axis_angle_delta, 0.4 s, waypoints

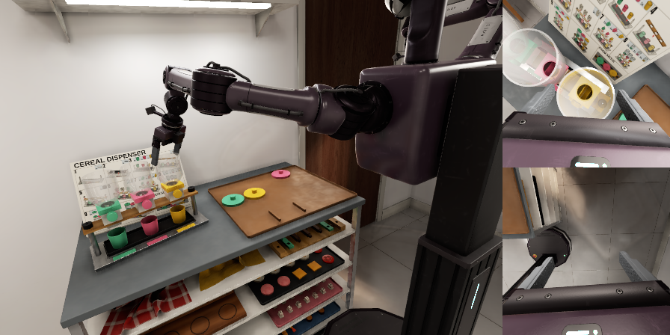R 361 -468 1210, 0 0 -100, 7 -100 0, 110. L 564 577 1086, 32 27 -91, 64 -77 0, 105. Base. Camera -354 678 1355, 84 -40 -36, -45 -89 -8

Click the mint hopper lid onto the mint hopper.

right position: 0.0 0.0 0.0
left position: 0.4 -4.1 4.2; rotation: 0.23 -0.36 -0.91 3.7; gripper: 6.5
base: 0.0 0.0 0.0
